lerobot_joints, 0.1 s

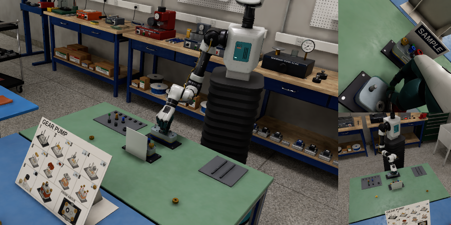R joints -2 13 109 2 -72 20, 433 -315 76, 0 1 -100, 97 -26 0, 1, tips 15 35 124, 16 58 125, 7 45 63, -10 43 55, -22 42 51. Torso joints 451. Base. Camera 1917 15 905, -88 -19 -43, -25 96 9
{"j1.pos": -1.8, "j2.pos": 13.1, "j3.pos": 109.1, "j4.pos": 1.6, "j5.pos": -71.8, "j6.pos": 19.8, "grip.pos": 1, "thumb_x.pos": 15.2, "thumb_y.pos": 35.2, "thumb_z.pos": 123.9, "index_x.pos": 16.2, "index_y.pos": 57.6, "index_z.pos": 125.3, "middle_x.pos": 6.7, "middle_y.pos": 44.8, "middle_z.pos": 63.1, "ring_x.pos": -9.9, "ring_y.pos": 42.9, "ring_z.pos": 55.3, "little_x.pos": -21.5, "little_y.pos": 41.5, "little_z.pos": 51.2, "t1.pos": 450.9, "forward.pos": 0.0, "left.pos": 0.0, "turn_left.pos": 0.0}

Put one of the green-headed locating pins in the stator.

{"j1.pos": -1.9, "j2.pos": 13.1, "j3.pos": 109.0, "j4.pos": 1.6, "j5.pos": -71.6, "j6.pos": 19.8, "grip.pos": 0, "thumb_x.pos": 15.2, "thumb_y.pos": 34.6, "thumb_z.pos": 123.9, "index_x.pos": 16.2, "index_y.pos": 58.2, "index_z.pos": 125.3, "middle_x.pos": 6.7, "middle_y.pos": 44.8, "middle_z.pos": 63.0, "ring_x.pos": -9.9, "ring_y.pos": 42.9, "ring_z.pos": 55.2, "little_x.pos": -21.0, "little_y.pos": 40.7, "little_z.pos": 51.9, "t1.pos": 450.9, "forward.pos": 0.1, "left.pos": -0.2, "turn_left.pos": 0.0}
